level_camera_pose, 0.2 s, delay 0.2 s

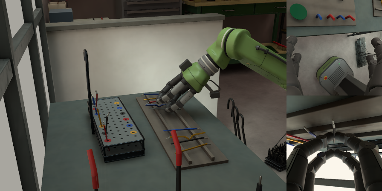R 52 358 838, -73 68 4, -5 0 -100, 0, tips 18 -7 147, 18 8 146, -18 6 146, -18 -7 146. L 366 254 308, -49 81 33, -7 -41 91, 126, tips 18 74 147, 18 -74 147, -18 -74 147, -18 74 147. Base. Camera 394, -1 37 93, 100 3 0
R513589460427568504495500400000t500500500i500500500m500500500r500500500 L591563327451581533493459591126t500500500i500500500m500500500r500500500 B500500500

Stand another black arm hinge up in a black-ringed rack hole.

R511585460428569502490493401000t500503498i500495498m500497499r500503499 L592563327
